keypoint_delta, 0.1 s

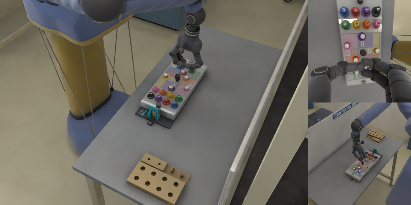R 142 941 1082, -8 100 4, -81 -9 58, 6, tips 0 -16 158, 15 12 160, -15 13 160. Base. Camera 1916, 1 74 68, 100 -1 0

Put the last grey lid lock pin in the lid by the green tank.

R523502559495500505505501498t500507496i500493497m500493496 B500500500
